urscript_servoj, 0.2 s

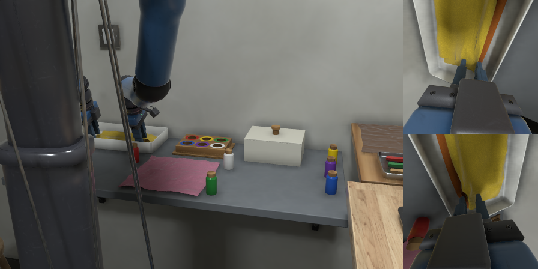R joints -28 23 61 -13 -69 -49, 587 0 842, 34 -6 -94, 93 -16 34, 24. L joints -1 18 69 3 -67 -99, 620 191 842, 34 -6 -94, -92 16 -35, 23. Torso joints 775. Base. Camera -855 -387 1360, 94 11 -33, 11 -99 -1
servoj([-0.4895, 0.4035, 1.0679, -0.2323, -1.2031, -0.8550]) # right
rq_move(189) # right
servoj([-0.0252, 0.3186, 1.1960, 0.0542, -1.1630, -1.7333]) # left
rq_move(191) # left
set_torso([0.775])
set_base([0.000, 0.000, 0.0000])

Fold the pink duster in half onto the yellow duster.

servoj([-0.4900, 0.4012, 1.0756, -0.2320, -1.2085, -0.8558]) # right
servoj([-0.0252, 0.3165, 1.2032, 0.0541, -1.1681, -1.7330]) # left
set_base([0.000, 0.000, 0.0004])
